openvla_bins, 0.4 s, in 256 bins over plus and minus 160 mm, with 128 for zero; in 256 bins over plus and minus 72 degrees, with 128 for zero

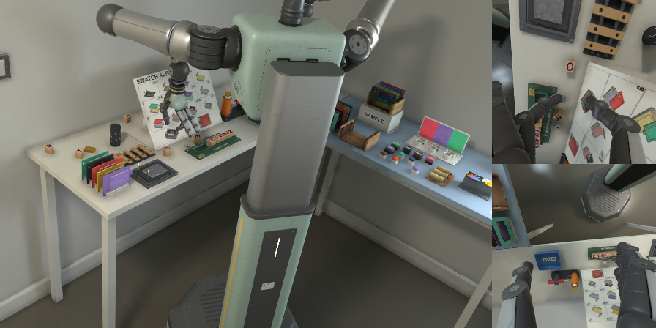R 176 -374 1940, -15 83 54, -65 33 -69, 126, tips 0 -75 145, 23 74 147, 0 74 147, -23 74 147. L -285 -155 1925, -18 80 57, -83 -43 35, 36, tips 0 28 145, 23 -103 129, 0 -26 147, -23 -102 129. Base. Camera 1074, 15 -83 -54

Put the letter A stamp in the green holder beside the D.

128 128 128 128 128 128 255 128 128 128 128 128 128 128 128 128 128 128 128 47 115 98 139 122 121 74 128 128 128 128 128 128 128 128 128 128 128 128 128 128 128
